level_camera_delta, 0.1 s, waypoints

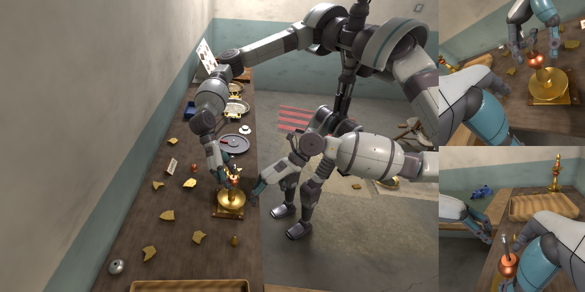R 73 682 670, 58 80 -12, -21 0 -98, 40, tips 21 16 153, 21 99 154, 9 55 92. L 213 697 615, 0 100 0, 90 0 43, 119, tips 22 14 152, 30 -130 154, 6 -130 154. Base. Camera 839, 2 61 79, 100 -4 0

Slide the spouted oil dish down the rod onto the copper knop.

R496498501500500501499t500500500i500500500m500500500 L500500500500500500500 B500500500
